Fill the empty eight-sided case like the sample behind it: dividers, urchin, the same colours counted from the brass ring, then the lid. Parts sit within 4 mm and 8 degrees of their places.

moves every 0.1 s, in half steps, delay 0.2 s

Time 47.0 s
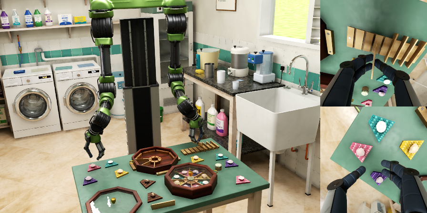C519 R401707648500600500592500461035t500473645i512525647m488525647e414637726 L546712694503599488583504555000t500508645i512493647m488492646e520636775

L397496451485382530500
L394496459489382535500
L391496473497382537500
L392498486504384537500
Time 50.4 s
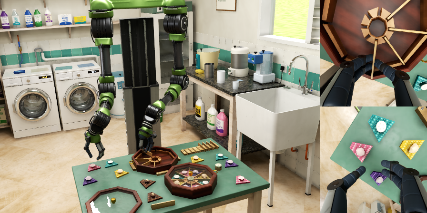C519 R401707648500600501592500461035t500473645i512525647m488525647e414637726 L471719682500600500427500432000t500508645i512493647m488492646e526637764

L500524500
hold
hold
hold
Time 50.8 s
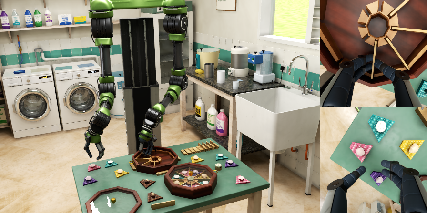C519 R401707648500600501592500461035t500473645i512525647m488525647e414637726 L470725682500600500427500432000t500508645i512493647m488492646e525638762

Lt500490496i500510496m500509496
Lt500497499i500503499m500503499
Lt500501500i500499500m500499500
Lt500502500i500498500m500498500
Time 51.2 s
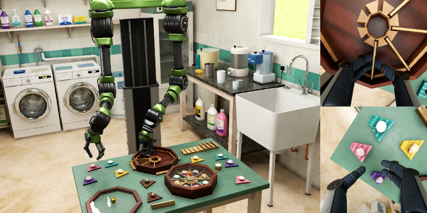C519 R401707648500600501592500461035t500473645i512525647m488525647e414637726 L470725682500600500427500432000t500508645i512493647m488492646e525638762

Lt500503500i500497500m500497500
Lt500504500i500496500m500496500
Lt500504500i500495500m500496500
hold
